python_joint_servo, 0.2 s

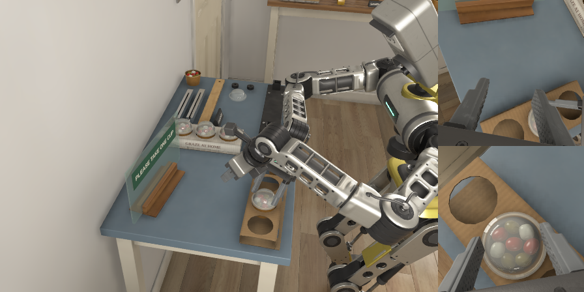R joints 79 3 -85 88 -122 68 41, 468 152 71, 38 40 -83, 73 -68 0, 65. L joints 90 51 -71 85 -82 75 -9, 566 217 214, 37 -44 -82, -70 -71 6, 50. Torso joints 372. Base. Camera 599 1027 909, 1 -80 -60, -100 -2 2
right.servo_j([1.382, 0.045, -1.491, 1.535, -2.137, 1.180, 0.718])
right.gripper.move(0.065)
left.servo_j([1.567, 0.894, -1.235, 1.487, -1.439, 1.314, -0.162])
left.gripper.move(0.050)
torso.move(0.372)
base.move(0.000, 0.000, 0.000)

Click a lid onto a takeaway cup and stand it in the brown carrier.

right.servo_j([1.379, 0.045, -1.491, 1.530, -2.132, 1.179, 0.715])
right.gripper.move(0.063)
left.servo_j([1.567, 0.893, -1.235, 1.486, -1.439, 1.314, -0.163])
